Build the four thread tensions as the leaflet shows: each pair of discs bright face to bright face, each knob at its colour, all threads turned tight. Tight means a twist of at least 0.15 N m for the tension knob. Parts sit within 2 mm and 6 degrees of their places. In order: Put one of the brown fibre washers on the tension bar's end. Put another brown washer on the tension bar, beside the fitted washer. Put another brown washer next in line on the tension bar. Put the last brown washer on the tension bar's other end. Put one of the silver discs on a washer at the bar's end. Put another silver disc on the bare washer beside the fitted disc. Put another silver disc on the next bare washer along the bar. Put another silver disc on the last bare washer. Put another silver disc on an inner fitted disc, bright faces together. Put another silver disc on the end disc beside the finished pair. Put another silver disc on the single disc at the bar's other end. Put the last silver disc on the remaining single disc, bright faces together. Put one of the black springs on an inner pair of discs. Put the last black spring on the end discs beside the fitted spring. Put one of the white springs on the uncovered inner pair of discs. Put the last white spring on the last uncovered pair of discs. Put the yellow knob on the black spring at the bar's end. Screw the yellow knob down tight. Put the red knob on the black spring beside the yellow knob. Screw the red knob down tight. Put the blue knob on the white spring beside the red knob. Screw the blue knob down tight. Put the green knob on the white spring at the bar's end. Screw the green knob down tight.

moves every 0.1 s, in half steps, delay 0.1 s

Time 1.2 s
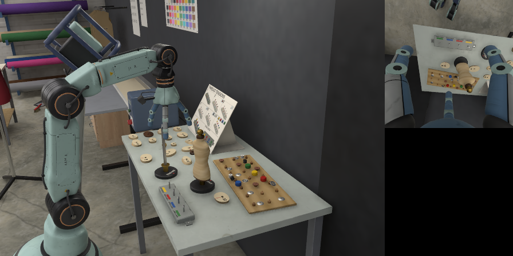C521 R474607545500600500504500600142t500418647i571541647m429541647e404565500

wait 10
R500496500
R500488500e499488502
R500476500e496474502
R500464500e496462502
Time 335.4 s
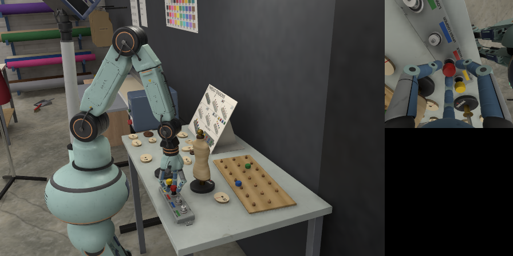C521 R474678563500600500419500559031t500477646i521512647m480512647e444534573

hold
Rt500504501i495497500m505497500
R500500500500502500500
R500500500500504500500t500505500i494497499m505497499
R500500500500510500500t500506499i498500499
R500500500500518500500t500504499i495497498m505497498
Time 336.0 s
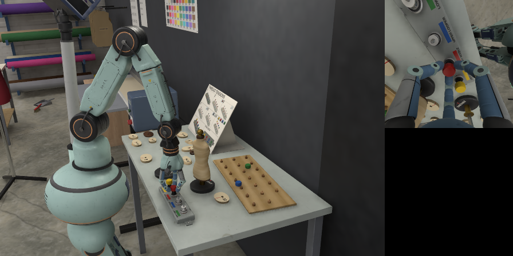C521 R474678563500600500422500563023t500481647i518510647m483510647e444534573

R500500500500550500500t500509496i487493494m512493494
R500500500500584500500t500515492i479489488m519488488
R500500500500598500500t500516491i478488487m521487487
R500500500500598500500
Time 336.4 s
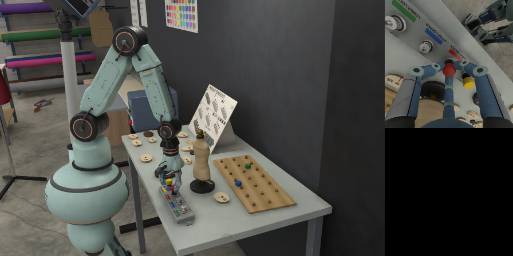C521 R474678563500600500463500593020t500482646i516509647m485509646e445535572

R500500500498600499500m520488488
R500498500498600499500
R500498500500600500500
R500500500500602500500
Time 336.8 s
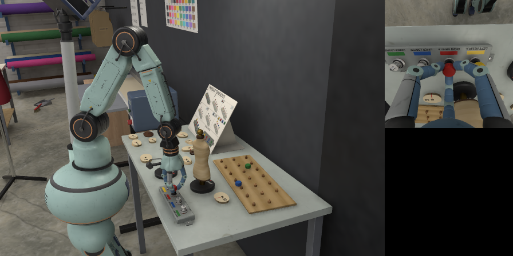C521 R474678563500600500545500589020t500482646i516508646m485509646e445535572

R500498500500600500500
R500498500500600500500
R500500500500602500500
R500498500500602500500
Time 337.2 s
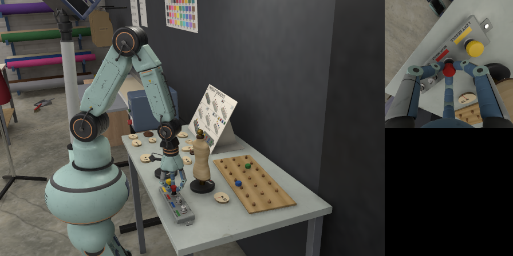C521 R474678563500600500594500534020t500482646i516508646m485509646e445535572

R502498501500602500500
R502500501500602500500
R500498500498602499500i479490488
R500498500498602499500
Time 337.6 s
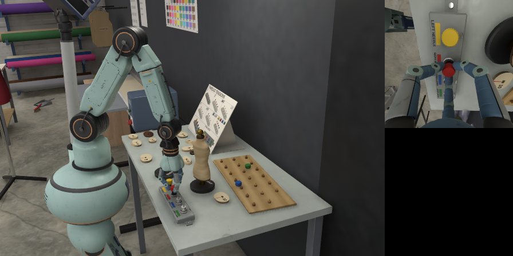C521 R474678563500600500595500469020t500482646i516508646m484509646e445535572

R500500500500600500500
R500498500500592500500
R500498500500558500500
hold
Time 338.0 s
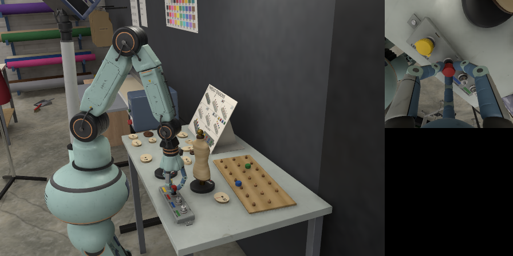C521 R474678563500600500557500418020t500482646i516509646m484509646e445535572

hold
R502498501500500500500
hold
hold
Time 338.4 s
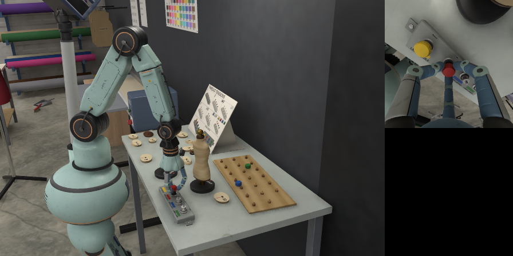C521 R474678563500600500557500418020t500482646i516509646m484509646e445535572

R500500500500498500500t500512495i484492492m516491492
R500500500500496500500t500504499i494497498m506497498
R500498500500492500500t500499500i501500500m499501500
R500500500500482500500t500497500i503501500m498502500
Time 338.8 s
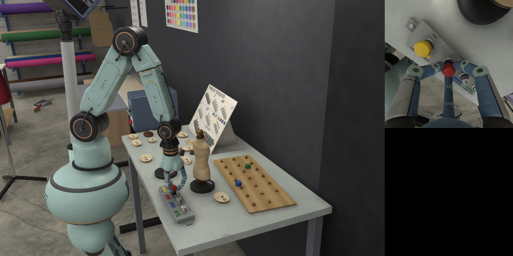C521 R474678563500600500560500420023t500481647i516509647m483509647e444535572

R500500500500450500500t500496499i503502499m497502499
R500500500500416500500
R500500500500402500500t500499500i502501500m498501500
R500500500502400501500m499501500
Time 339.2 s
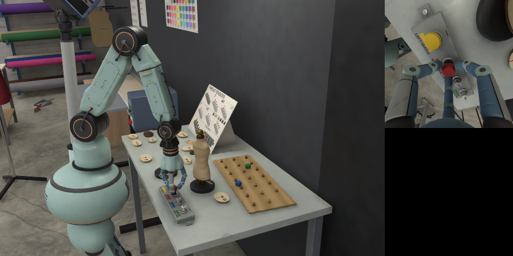C521 R474678563500600500595500470029t500477646i519511646m480511646e444535572

R500500500502398501500t500500501
R500500500500398500500t500499500i501501500
R500500500500400500500t500499500
R500500500500398500500
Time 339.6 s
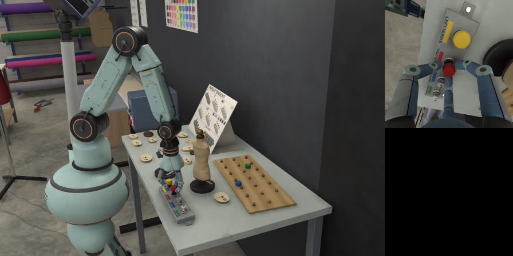C521 R474678563500600500594500535031t500476646i520512646m480511646e444535572

R500500500500398500500
R500500500500400500500
R500500500500400500500
R500500500500398500500
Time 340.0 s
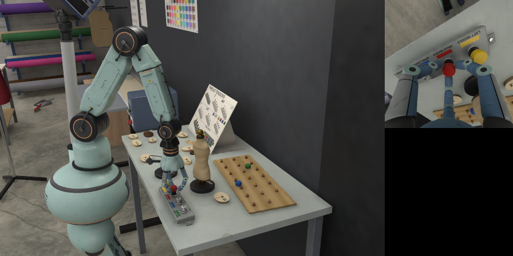C521 R474678563500600500544500590031t500476646i520512646m480511646e445535572

R500500500500398500500
R500500500500402500500
R500500500500398500500
R500500500500398500500
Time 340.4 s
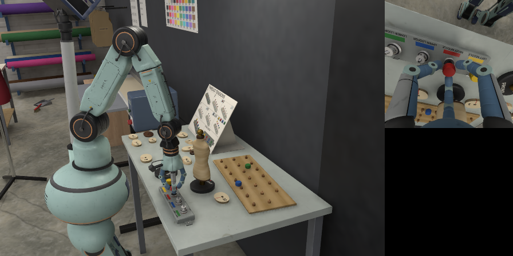C521 R474678563500600500469500595031t500476646i520512646m480511646e445535572

R500500500500400500500
R500500500500408500500
R500500500500442500500
R500500500500478500500
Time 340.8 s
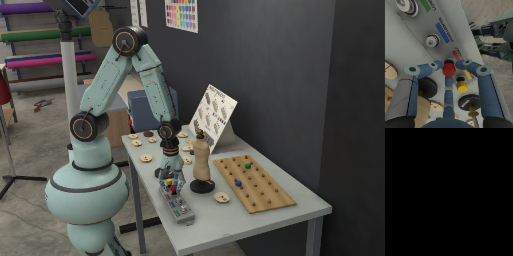C521 R474678563500600500419500559031t500476646i520512646m480511646e445535573

hold
hold
R500500500500502500500t500505500i496498500m504498500
R500500500500504500500
R500500500500508500500t500505500i496498500
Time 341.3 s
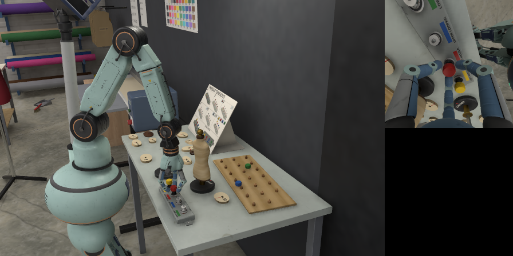C521 R474678563500600500419500559026t500480647i518511646m482510646e445535573

R500500500500518500500t500501500i496497500
R500500500500552500500t500505498i493496497m507496497
R500500500500584500500t500512494i486492492m514492492
R500500500500598500500t500515493i482491490m517489490
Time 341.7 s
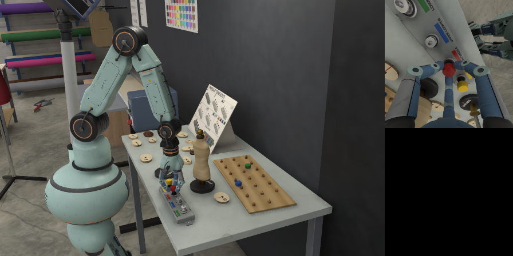C521 R474678563500600500438500579022t500481647i517509647m484510646e445535572

R500500500500600500500t500515492i480491488m518488489
R500498500500600500500i481491489
R500498500498600499500
R502498501498600499500t500514493i481492489
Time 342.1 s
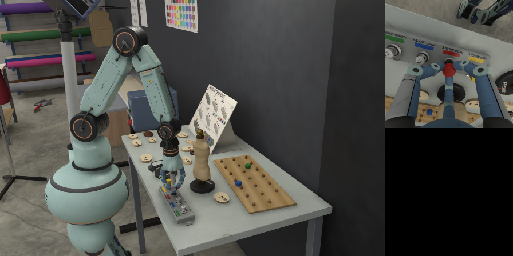C521 R474678563500600500519500598020t500482646i516508646m485510646e445535572

R502498501500600500500
R500498500500600500500
R500498500500600500500
R500498500500600500500
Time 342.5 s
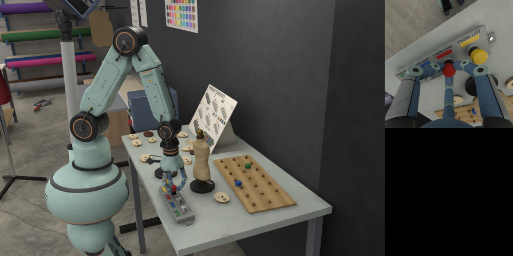C521 R474678563500600500581500558020t500482646i516508646m484509645e445535572

R500498500500600500500
R502498501500602500500i480493489m516487490
R500498500500602500500
R501498498500602500500
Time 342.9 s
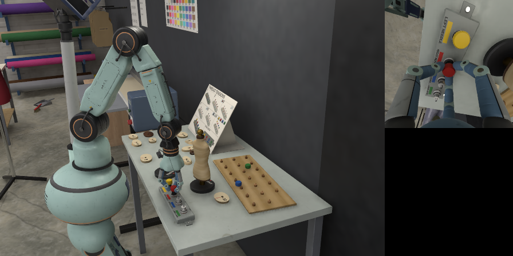C521 R474678563500600500600500496020t500482646i516509646m484509646e445535572

R501498498500600500500
R501498498498602499500
R500498500498596499500
R500498500500560500500
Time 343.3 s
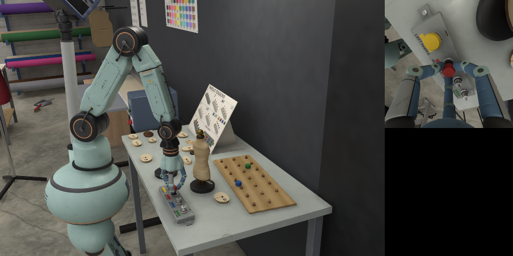C521 R474678563500600500570500429020t500482646i515509646m484508646e445535572

R501498498500520500500
Ri482491490m518489489
R500498500500500500500
Rt500511495i486494493m514492492
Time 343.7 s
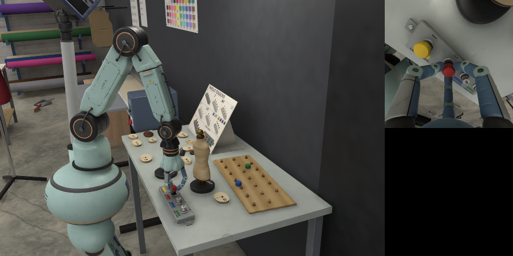C521 R474678563500600500556500417020t500482646i515509646m483509646e445535572

R500498500500498500500t500504499i495498498m505497498
R500498500500496500500t500499500i501501500m499500500
R500500500500492500500t500497500i503502500m497501500
R501500498501482498500
R500500500500448500500
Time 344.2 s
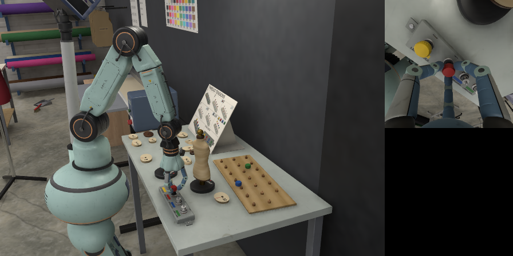C521 R474678563500600500561500420026t500479646i517511646m481509646e445535572

R498500499500416500500
R500500500500402500500
R500500500500400500500t500499500i501500500m500501500
R500500500500398500500
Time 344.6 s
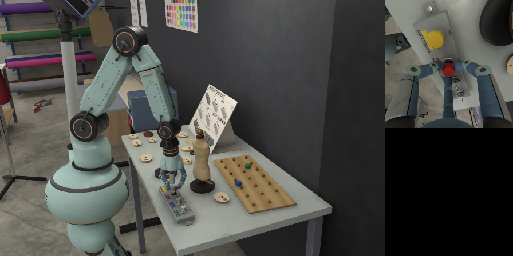C521 R474678563500600500598500479028t500478646i519511646m480510646e445535572

R500500500500398500500t500499500
R500500500500398500500t500499500i501501500m499501500
R500500500500398500500i501501501
R500500500500400500500
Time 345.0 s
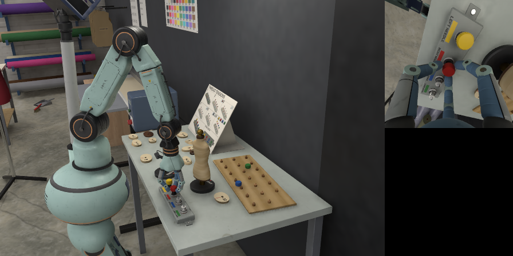C521 R474678563500600500585500553030t500477646i520512646m480511646e445535572

R500500500499400502500
R500500500499398502500
R500500500500400500500m500501501
R500500500502400501500
